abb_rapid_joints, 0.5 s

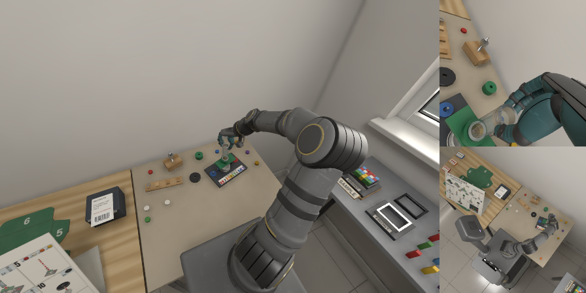R joints 72 31 52 110 17 30 -70, 486 -111 172, 1 4 -100, 88 48 3, 24, tips 12 20 104, 18 57 106, 4 56 105. Torso joints 579. Base. Camera 11 126 750, 62 -27 -74, -40 -92 0
MoveAbsJ [72.3,30.8,52.3,109.7,17.2,30.3,-70.1], vmax, fine, tool0;
g_MoveTo 24.2;
Set_thumb [12.0,19.7,104.4];
Set_index [18.0,56.9,105.6];
Set_middle [3.6,56.0,105.2];
Set_torso [578.8];
Set_base [0.0,0.0,0.0];

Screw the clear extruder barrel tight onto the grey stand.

MoveAbsJ [31.3,11.7,13.8,123.2,12.0,7.4,-16.0], vmax, fine, tool0;
g_MoveTo 9.4;
Set_thumb [14.7,39.9,98.6];
Set_index [17.0,42.7,100.8];
Set_middle [3.2,50.3,102.7];
Set_base [0.1,0.0,0.0];
